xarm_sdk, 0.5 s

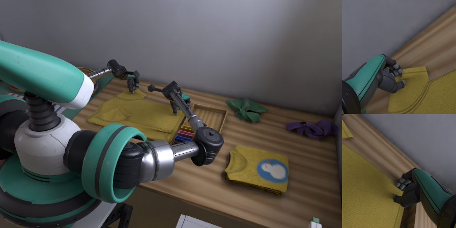R 627 -138 856, 0 0 -100, 100 1 0, 22, tips 14 28 124, 21 65 126, 4 64 125, -13 64 122, -28 66 109. L 713 144 856, 1 -1 -100, -100 1 -1, 20, tips 15 -29 124, 21 -62 125, 4 -64 125, -12 -64 122, -28 -66 109. Base. Camera -298 -504 1680, 70 30 -65, 37 -93 -3
right.set_servo_cartesian([627.4, -138.3, 855.7, 180.0, -0.1, 90.5])
right.set_gripper_position(195)
right.move_thumb(14.5, 27.8, 124.3)
right.move_index(21.1, 65.0, 125.7)
right.move_middle(3.9, 64.4, 125.1)
right.move_ring(-12.7, 63.7, 121.5)
right.move_little(-27.7, 66.2, 108.9)
left.set_servo_cartesian([713.2, 144.4, 855.7, -179.4, -0.4, -90.5])
left.set_gripper_position(174)
left.move_thumb(15.0, -28.6, 123.9)
left.move_index(20.7, -62.2, 124.9)
left.move_middle(4.1, -64.3, 125.1)
left.move_ring(-12.1, -63.9, 121.6)
left.move_little(-27.6, -66.0, 109.1)
base.move(0.0, 0.0, 0.0)

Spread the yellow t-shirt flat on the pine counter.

right.set_servo_cartesian([618.6, -138.8, 850.8, 180.1, 0.0, 90.5])
right.set_gripper_position(47)
right.move_thumb(14.6, 35.2, 124.0)
right.move_index(21.1, 54.0, 124.8)
right.move_middle(3.9, 54.7, 125.2)
right.move_ring(-12.7, 54.0, 121.6)
right.move_little(-27.8, 56.5, 108.9)
left.set_servo_cartesian([704.5, 144.6, 850.1, -179.7, -0.3, -90.5])
left.set_gripper_position(63)
left.move_thumb(15.0, -34.2, 123.7)
left.move_index(20.7, -56.1, 125.0)
left.move_middle(4.1, -55.1, 125.0)
left.move_ring(-12.1, -54.3, 121.7)
left.move_little(-27.8, -56.2, 109.1)
base.move(0.2, 0.0, 0.0)
